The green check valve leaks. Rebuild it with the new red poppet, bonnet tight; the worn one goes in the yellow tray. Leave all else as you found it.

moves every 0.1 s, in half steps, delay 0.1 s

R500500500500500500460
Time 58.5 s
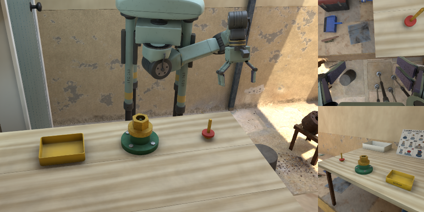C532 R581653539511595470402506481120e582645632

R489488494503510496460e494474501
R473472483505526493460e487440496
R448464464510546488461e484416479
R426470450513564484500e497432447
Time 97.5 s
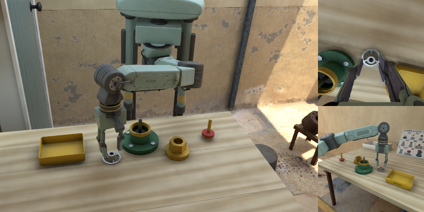C532 R466667455500600496410498457042e530629517

R524402525465536492500
R543418544463540493500
R558442559461542493500
R570470572461542493500e622508581
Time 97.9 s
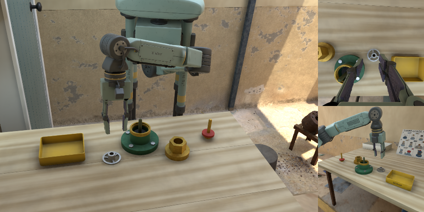C532 R471650460502597474403496478042e539622525

R570492576465538494500e620532581
R561510566472530495500e601544571
R546516549480522496500
R524516527490512498500
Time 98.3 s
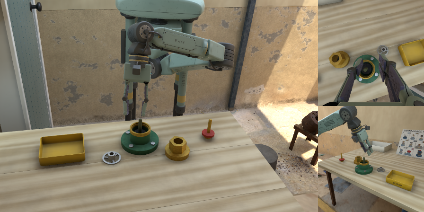C532 R485646475496587450400498505042e563626542

R510510510
hold
hold
hold
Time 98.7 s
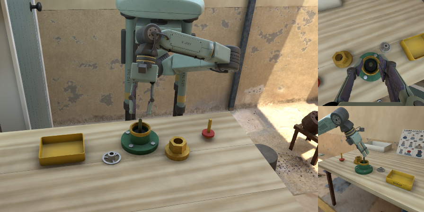C532 R488649478494584446401500511042e568630546

R500518500500500498484
R500536500
R500546500
R500542500
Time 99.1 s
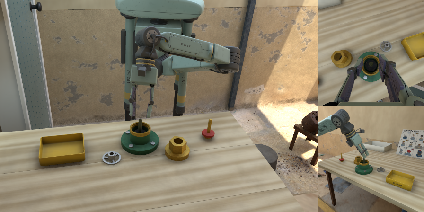C532 R488653478495584447401501510035e569632546

R500532500
R500520500
hold
R500502500
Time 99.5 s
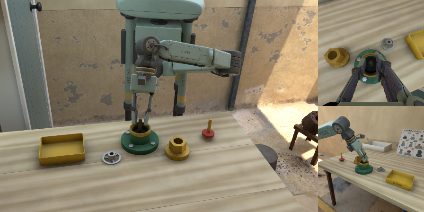C532 R488659478495584447401501510026e570634546

hold
hold
R500500502500502500474
hold
R500500500
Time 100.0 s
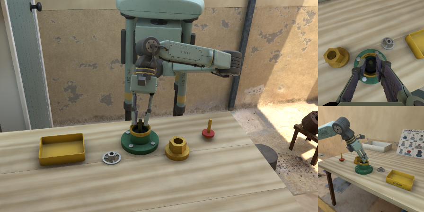C532 R488659478494584447401501511025e570634546

hold
hold
hold
hold
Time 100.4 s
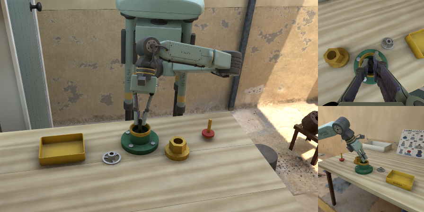C532 R488659478494584447401500511011e570634546

hold
R500488500
R500466500
R500444500
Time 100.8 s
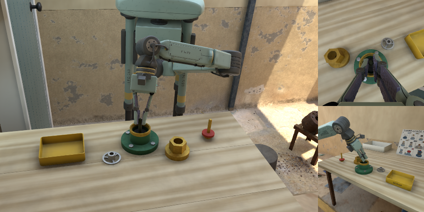C532 R488658478494584447401500511011e570634546

R500434500
R481442494500502500500
R450452487500508500500
R417468477500514500500
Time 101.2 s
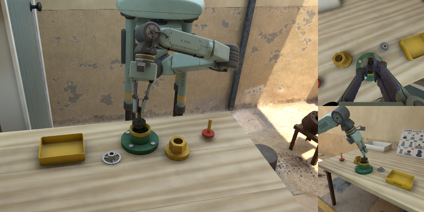C532 R485646478494585447401500512011e567628546

R398482469498516500500e430486437
R386490467498520502500e419512418
R386496467498520502500e418518424
R384500467500522502500e416508436
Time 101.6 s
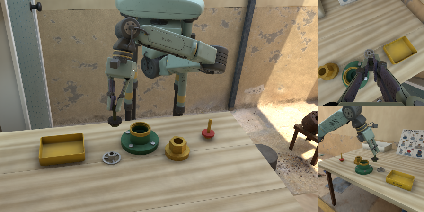C532 R462642470486585449403500526011e549626529

R384502467500522500500e414500448
R386508467498522500500
R384516467498522502500
R399528472498518502500
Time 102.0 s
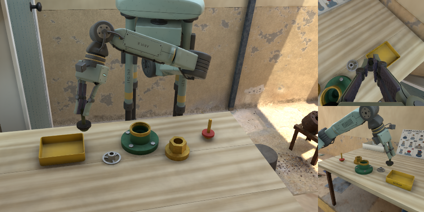C532 R438644464479585451409501541011e531626519

R417542477498516502500
R446542484498512502500
R473532491
R494514497
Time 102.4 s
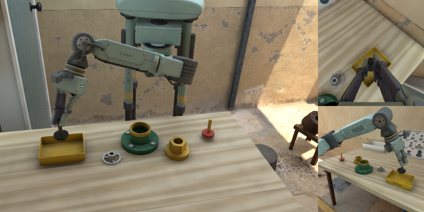C532 R426651460475584453412501548011e523629515

hold
R502500500
hold
hold
R502518500
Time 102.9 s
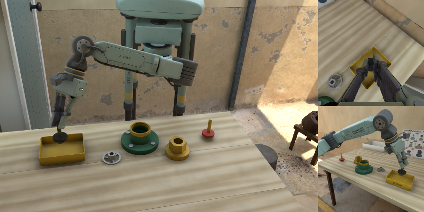C532 R425652460474584453412500548011e523630515

R502538500
R502550500
R500544502
R500534500
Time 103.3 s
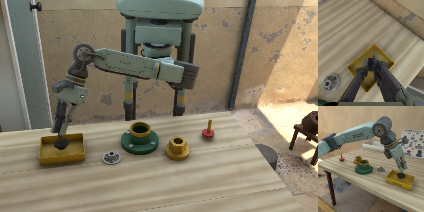C532 R426660460474584452412500548011e524633514

R502522500
R502510500
hold
hold
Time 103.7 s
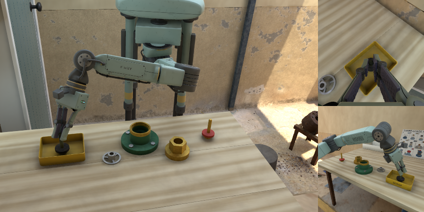C532 R426664460474584452412500548011e526635514

R500500500502500500531
hold
hold
hold
hold
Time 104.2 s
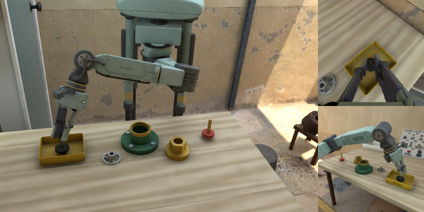C532 R426664460474584453412500548022e525635514

hold
hold
hold
R500496500
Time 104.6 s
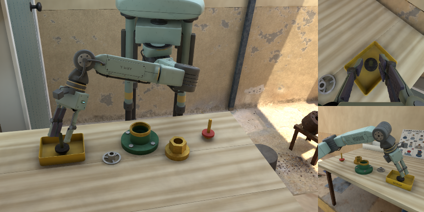C532 R426664460474584453412500548042e525635513

R500478500
R500456500
R508444503
R523446506498496500500
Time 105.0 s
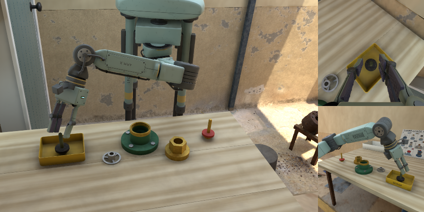C532 R426658460474584453412500548042e525633514

R559460513498488500500e539484519
R590476520500482500500e568492529
R611488526502478500500e583498535
R617492527502476500500
